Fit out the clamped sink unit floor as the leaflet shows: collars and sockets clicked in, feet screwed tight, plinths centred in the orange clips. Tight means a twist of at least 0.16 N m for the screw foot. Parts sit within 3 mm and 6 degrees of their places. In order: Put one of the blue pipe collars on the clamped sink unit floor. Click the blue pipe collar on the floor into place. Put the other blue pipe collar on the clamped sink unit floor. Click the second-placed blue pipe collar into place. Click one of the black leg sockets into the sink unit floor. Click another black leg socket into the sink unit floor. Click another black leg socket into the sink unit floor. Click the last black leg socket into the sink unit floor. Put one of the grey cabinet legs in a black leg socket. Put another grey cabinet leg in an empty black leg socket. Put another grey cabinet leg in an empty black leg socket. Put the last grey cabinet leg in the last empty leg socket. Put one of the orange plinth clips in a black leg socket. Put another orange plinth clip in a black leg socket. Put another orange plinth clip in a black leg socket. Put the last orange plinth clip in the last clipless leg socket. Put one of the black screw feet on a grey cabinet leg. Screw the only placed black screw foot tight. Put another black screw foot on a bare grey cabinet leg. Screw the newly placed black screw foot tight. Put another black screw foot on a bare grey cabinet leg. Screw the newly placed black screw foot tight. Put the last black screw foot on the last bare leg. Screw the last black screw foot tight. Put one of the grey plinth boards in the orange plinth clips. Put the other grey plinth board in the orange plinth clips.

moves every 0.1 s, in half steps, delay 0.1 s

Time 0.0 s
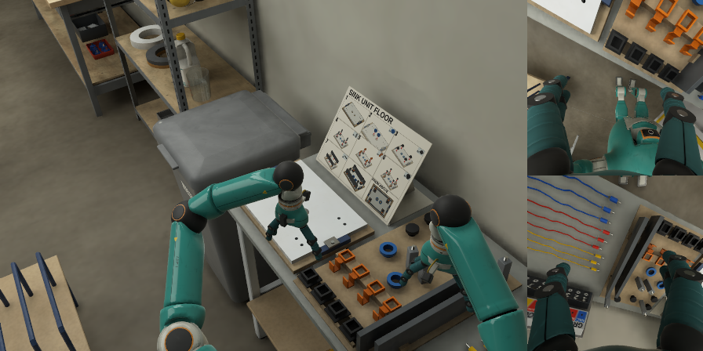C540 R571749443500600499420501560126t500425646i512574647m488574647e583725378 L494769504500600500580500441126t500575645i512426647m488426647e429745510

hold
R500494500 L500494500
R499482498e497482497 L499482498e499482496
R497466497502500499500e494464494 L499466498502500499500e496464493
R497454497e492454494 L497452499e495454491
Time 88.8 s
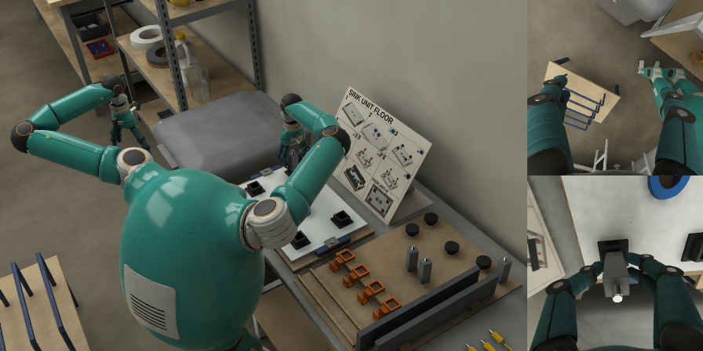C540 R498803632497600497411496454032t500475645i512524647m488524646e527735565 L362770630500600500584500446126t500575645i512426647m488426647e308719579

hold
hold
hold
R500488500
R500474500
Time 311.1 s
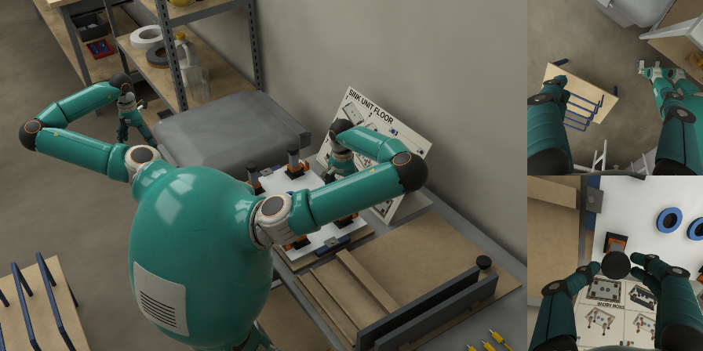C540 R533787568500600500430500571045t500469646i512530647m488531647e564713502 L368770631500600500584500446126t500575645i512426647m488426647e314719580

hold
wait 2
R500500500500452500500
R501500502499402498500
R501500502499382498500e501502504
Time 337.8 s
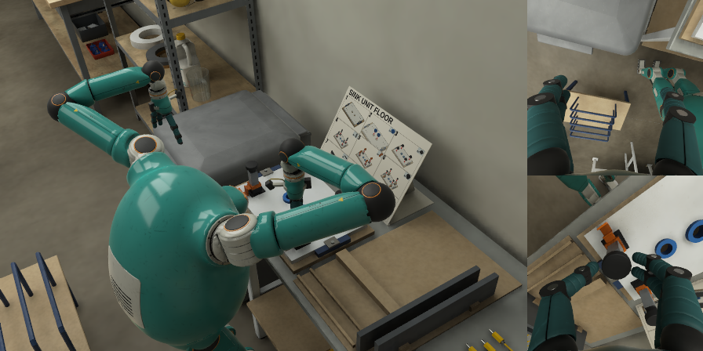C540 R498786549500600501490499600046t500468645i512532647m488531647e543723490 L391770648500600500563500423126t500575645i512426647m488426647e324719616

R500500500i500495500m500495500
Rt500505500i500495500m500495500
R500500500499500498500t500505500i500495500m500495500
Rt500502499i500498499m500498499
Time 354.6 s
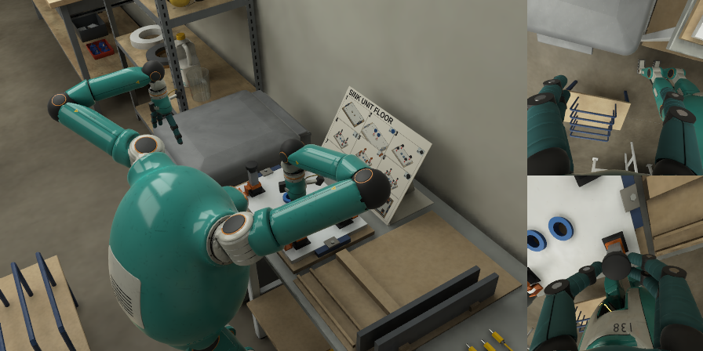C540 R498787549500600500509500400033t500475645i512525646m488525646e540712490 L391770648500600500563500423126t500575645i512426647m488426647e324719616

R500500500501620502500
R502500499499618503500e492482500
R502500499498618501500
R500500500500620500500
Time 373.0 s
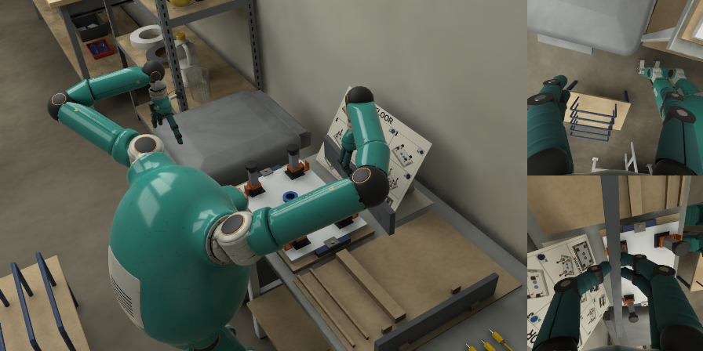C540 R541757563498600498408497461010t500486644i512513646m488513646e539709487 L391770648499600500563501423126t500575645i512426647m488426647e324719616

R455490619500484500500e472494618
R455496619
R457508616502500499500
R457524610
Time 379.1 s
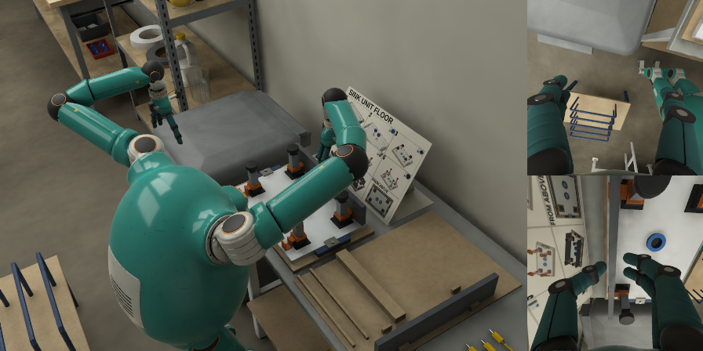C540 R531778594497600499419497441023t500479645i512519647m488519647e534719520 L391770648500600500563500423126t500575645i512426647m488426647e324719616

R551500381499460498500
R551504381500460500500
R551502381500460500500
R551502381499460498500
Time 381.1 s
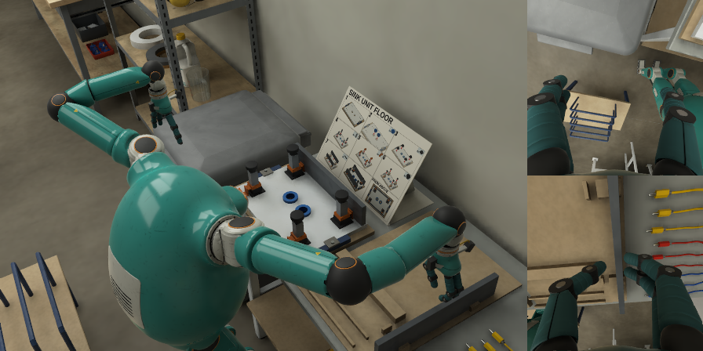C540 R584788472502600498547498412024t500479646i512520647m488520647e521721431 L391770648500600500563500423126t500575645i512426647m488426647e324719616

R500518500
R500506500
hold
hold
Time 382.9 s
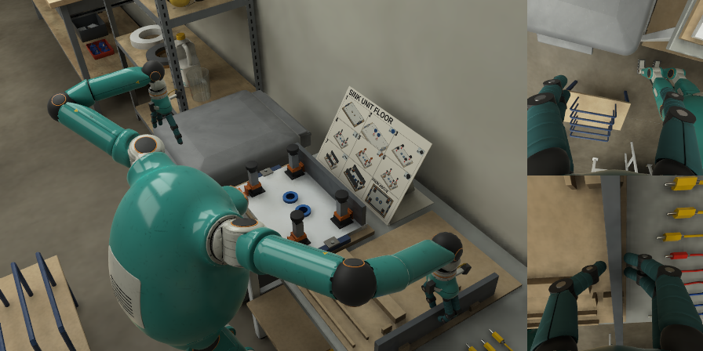C540 R584806471503600498548497412020t500481646i512518647m488518647e524724432 L391770648500600500563500423126t500575645i512426647m488426647e324719616

Rt500506500i500495500m500495500
Rt500503500i500495500m500495500
Rt500506498i500496499m500496499
Rt500515493i500489495m500489495
Rt500523488i500483492m500483492
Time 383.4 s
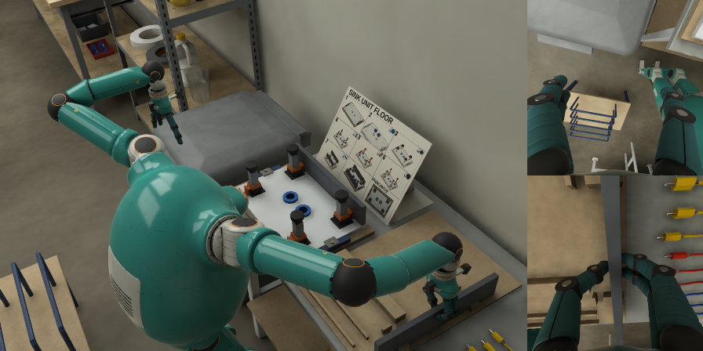C540 R584806471503600498548497412012t500485646i512514647m488514647e524724432 L391770648500600500563500423126t500575645i512426647m488426647e324719616

hold
Rt500523488i500483492m500483492
Rt500523488i500482492m500482492
Rt500524488
hold
R500496500
R500486500
R500470500
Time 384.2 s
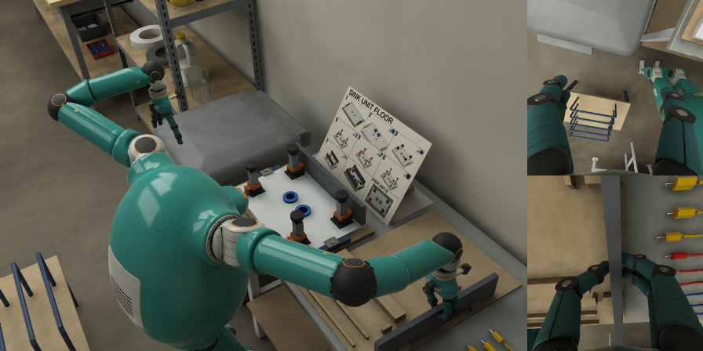C540 R584806471503600498548497412010t500486645i512514646m488514646e524724432 L391770648500600500563500423126t500575645i512426647m488426647e324719616

R497444503500502500500
R490418509500508500500
R472404525500522500500
R453406544501538502500
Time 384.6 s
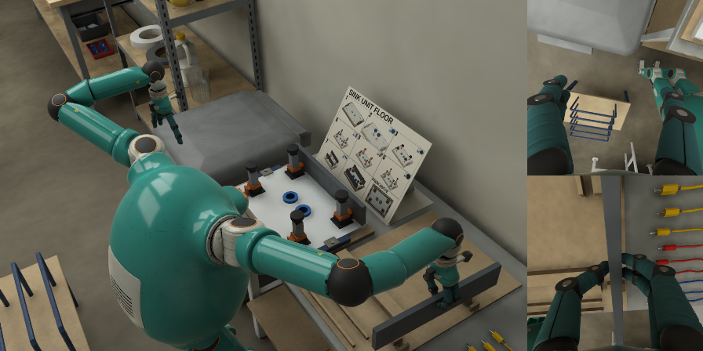C540 R583792473503600498544497410010t500487645i512514646m488514647e522722431 L391770648500600500563500423126t500575645i512426647m488426647e324719616

R436424558501550502500
R427446569503558503500
R422458572503562503500
R422462572501562504500
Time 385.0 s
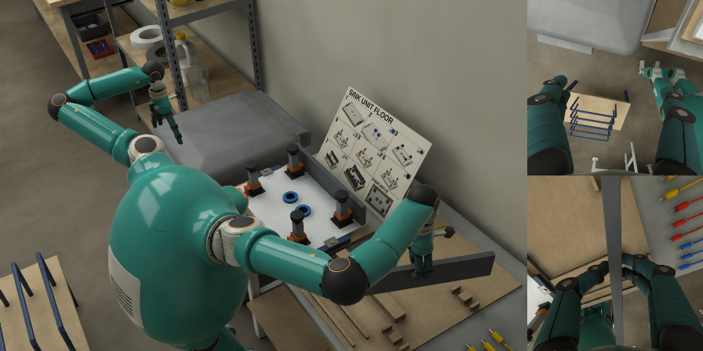C540 R566776488502600499501498400010t500487645i512514646m488514646e519719430 L391770648499600500563500423126t500575645i512426647m488426647e324719616

R422464572501562502500
R423466574501562502500
R423466574501562504500e523488533
R422464572501564504500
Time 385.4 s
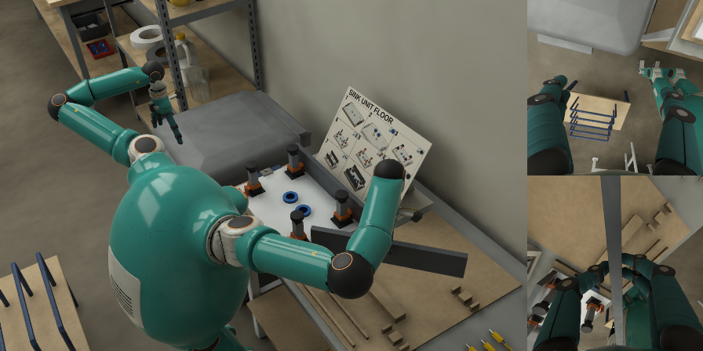C540 R552770501501600498462499408010t500487645i512514646m488514646e522718433 L391770648499600500563500423126t500575645i512426647m488426647e324719616

R423462574501564502500
R420466573499562504500
R417468578499556504500
R413472584499548503500
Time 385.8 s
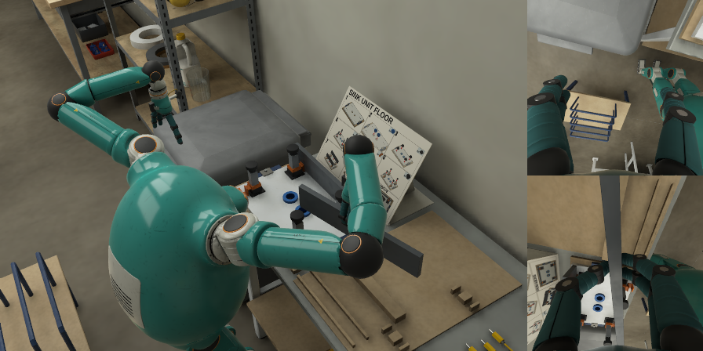C540 R534762517499600498425498434010t500487645i512514646m488514646e528715443 L391770648499600500563500423126t500575645i512426647m488426647e324719616

R409480585501534502500e532472590
R405488586501518502500e526470599
R406496588e521470609
R408498587501502502500
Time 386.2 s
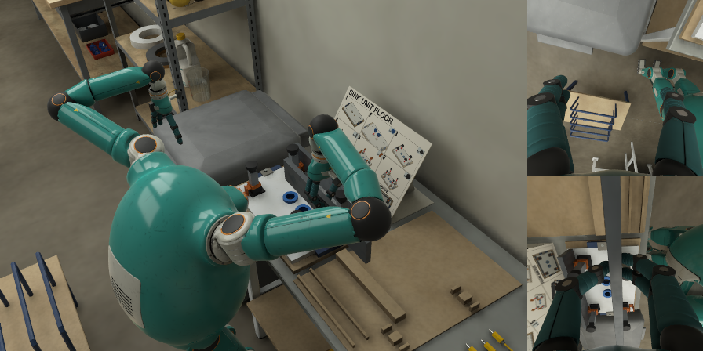C540 R512759538498600498413498451010t500487645i512514646m488514646e536708469 L391770648500600500563500423126t500575645i512426647m488426647e324719616

R408500587
R408498587
R408498587
R407500585e466472620
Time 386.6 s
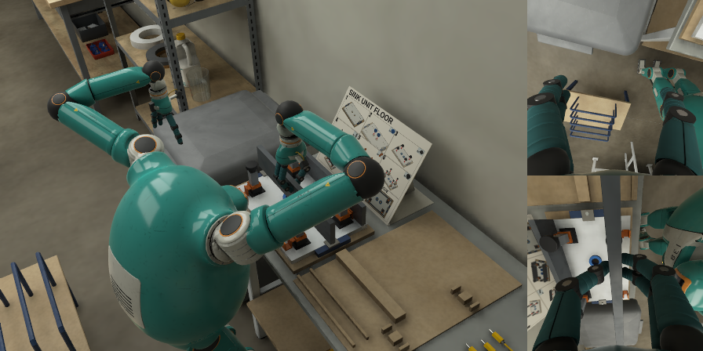C540 R494759555498600498412497452010t500487645i512514646m488514646e536704490 L391770648499600500563501423126t500575645i512426647m488426647e324719616

R407508585
R414524581
R436560562
R462594539
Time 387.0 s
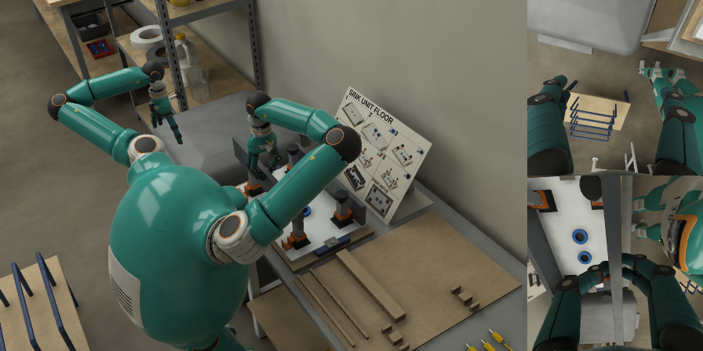C540 R473766573498600498412497452010t500487645i512514647m488514646e526701520 L391770648500600500563500423126t500575645i512426647m488426647e324719616

R484600517
R497588505
R502562499
R502538499
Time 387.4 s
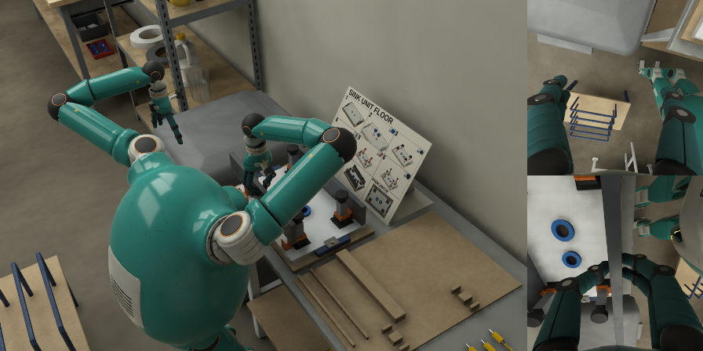C540 R471785576498600498412497452010t500487645i512514646m488514646e526710528 L391770648499600500563500423126t500575645i512426647m488426647e324719616

R502518499
R500508500
R500502500
R500502500
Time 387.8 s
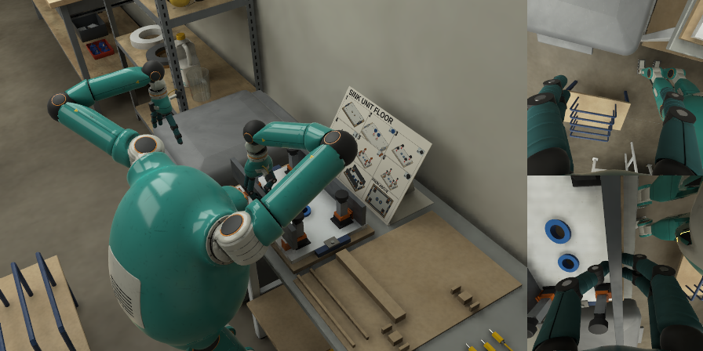C540 R471788576498600499413497452010t500487645i512514646m488514646e527712528 L391770648500600500563500423126t500575645i512426647m488426647e324719616

hold
hold
hold
R501506502497500499500
R501514502495500497500
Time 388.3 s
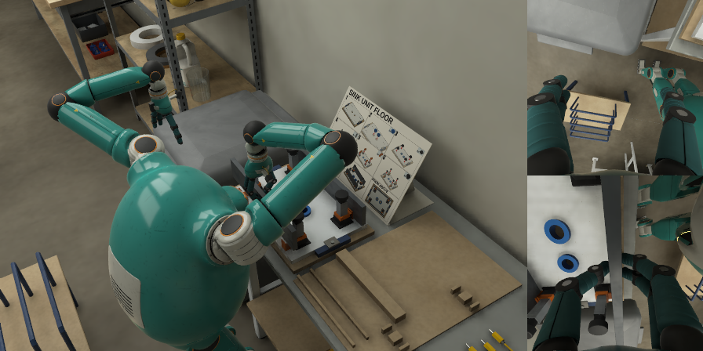C540 R471788576498600498413497452010t500487645i512514646m488514646e527712528 L391770648500600500563500423126t500575645i512426647m488426647e324719616

R501514502496500499500
R501508502
R500508500
R500510500
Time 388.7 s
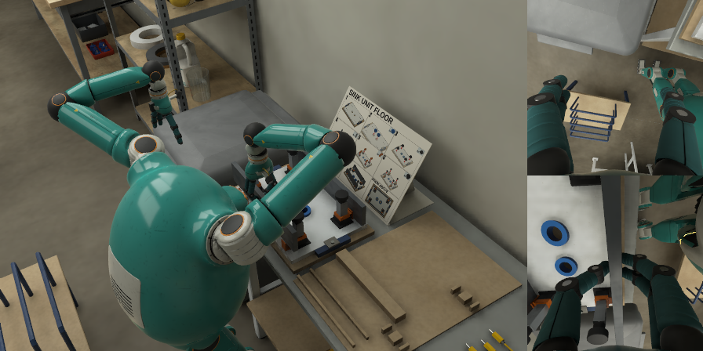C540 R471792576498600496412496452010t500487645i512514646m488514646e526714530 L391770648500600500563500423126t500575645i512426647m488426647e324719616

R498506501
hold
R500498500
hold
hold
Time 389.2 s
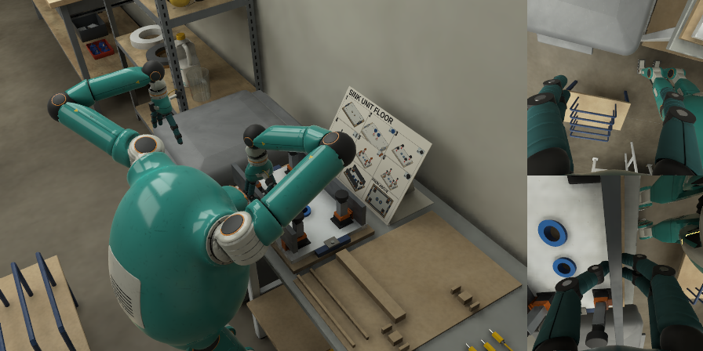C540 R471793576498600496413497452010t500487645i512514646m488514646e526715531 L391770648500600500563500423126t500575645i512426647m488426647e324719616

hold
R500506500
R500514500
R499522498
R500522500
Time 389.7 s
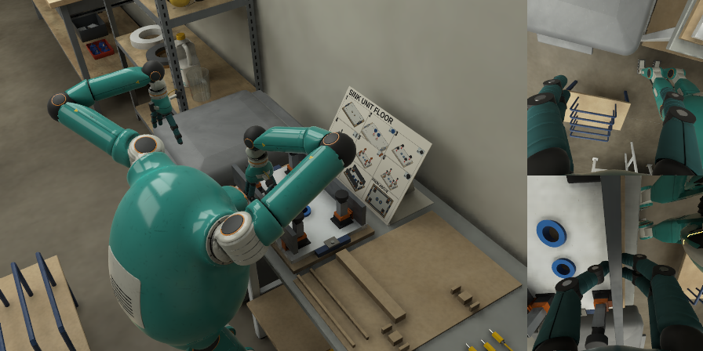C540 R471795576498600496412497452010t500487645i512514646m488514646e526716531 L391770648500600500563500423126t500575645i512426647m488426647e324719616

R500518500
R500512500
hold
hold
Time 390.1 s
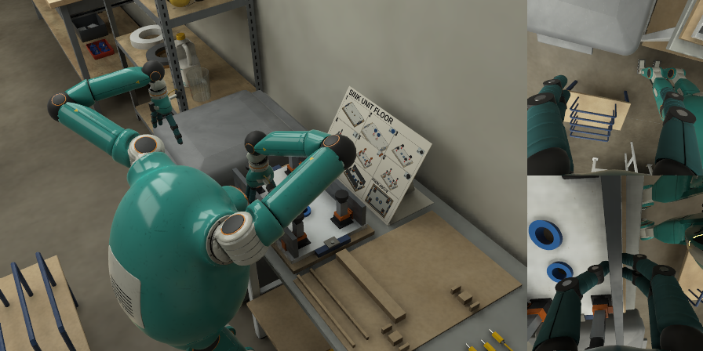C540 R471798576498600496412497452010t500487645i512514646m488514646e526718532 L391770648500600500563500423126t500575645i512426647m488426647e324719616

hold
R500506500t500512495i500490496m500490496
Rt500499500i500499500m500499500
Rt500498500i500501500m500501500
Rt500498500i500503500m500503500
Rt500497500i500504500m500504500
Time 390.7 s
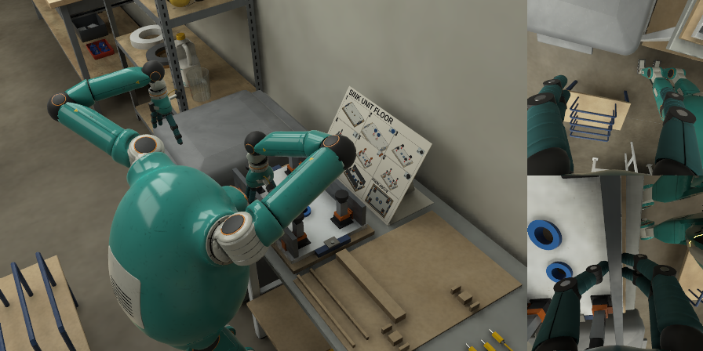C540 R471799576498600496412496452014t500484646i512515647m488515647e526718532 L391770648499600500563500423126t500575645i512426647m488426647e324719616

Rt500495500i500505500m500505500
Rt500496500i500503500m500503500
hold
hold
hold
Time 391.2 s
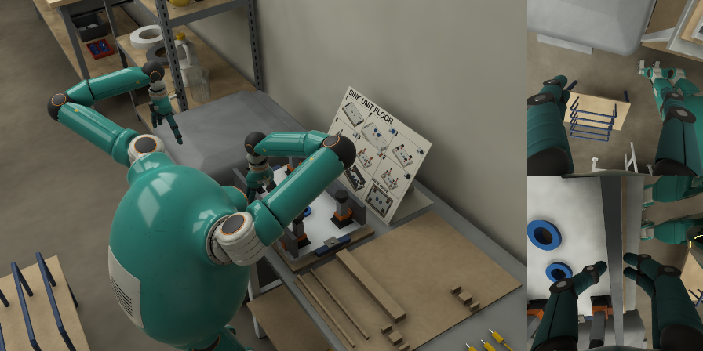C540 R471799576498600496413497452023t500479646i512520647m488520647e526718532 L391770648500600500563500423126t500575645i512426647m488426647e324719616

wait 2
R500490500
R500476500
R500456500
R503438495
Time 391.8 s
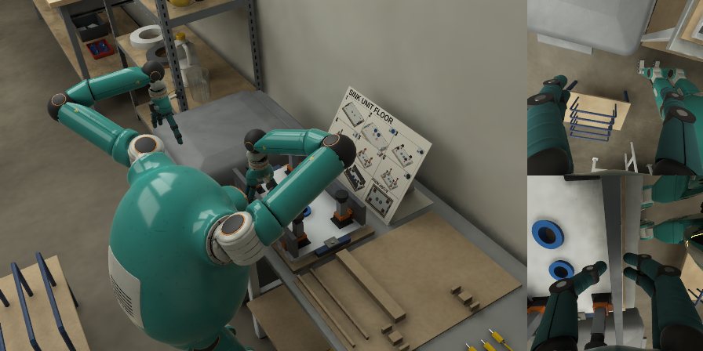C540 R471796576498600496413497452023t500479646i512520647m488520647e526717531 L391770648500600500563500423126t500575645i512426647m488426647e324719616

R511422480e503452463
R521416460t500496500i500504500m500504500e511448442
R533424439t500488500i500512500m500512500
R540440427t500480500i500520500m500520500
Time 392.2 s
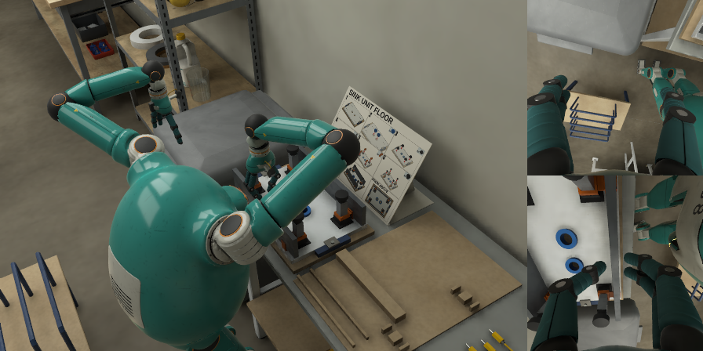C540 R475779570498600497412497452027t500477646i512522647m488522647e528708523 L391770648500600500563500423126t500575645i512426647m488426647e324719616

R537456430t500481500i500519500m500519500
R530466442
R522478462
R512488477
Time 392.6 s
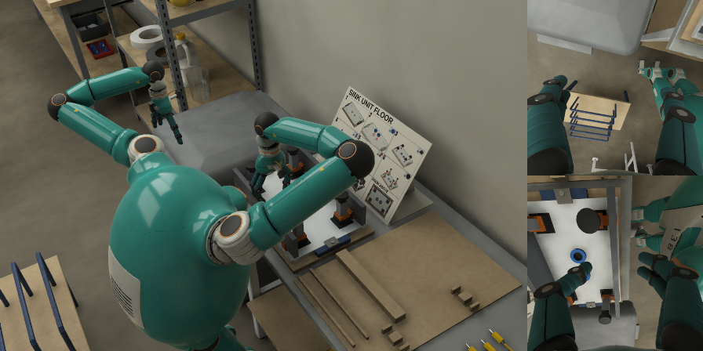C540 R483769556498600497412497452068t500457646i512542647m488542647e534703503 L391770648500600500563500423126t500575645i512426647m488426647e324719616

R505494490
R503498497
hold
hold
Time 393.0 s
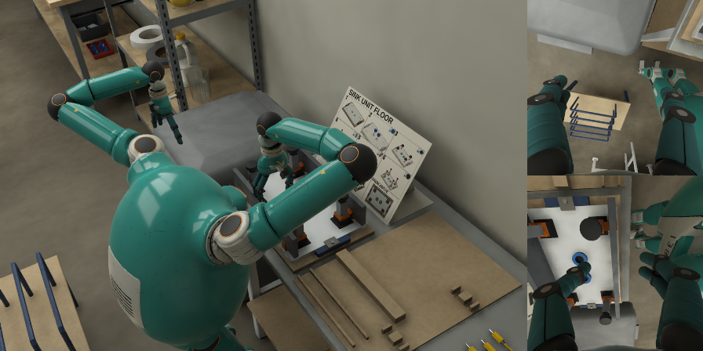C540 R483768554498600496413497452069t500456646i512542647m488542647e534703501 L391770648500600500563500423126t500575645i512426647m488426647e324719616

hold
hold
hold
hold
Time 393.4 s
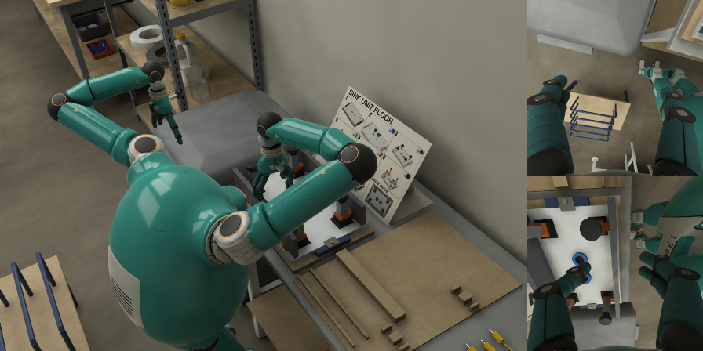C540 R483769554498600496412497452069t500456646i512542647m488542647e534703501 L391770648500600500563500423126t500575645i512426647m488426647e324719616

hold
hold
hold
hold
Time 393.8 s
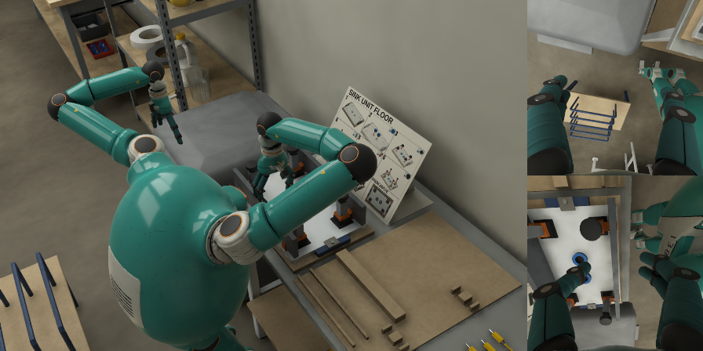C540 R483769554498600496412497452069t500456646i512542647m488542647e534703501 L391770648500600500563500423126t500575645i512426647m488426647e324719616

done
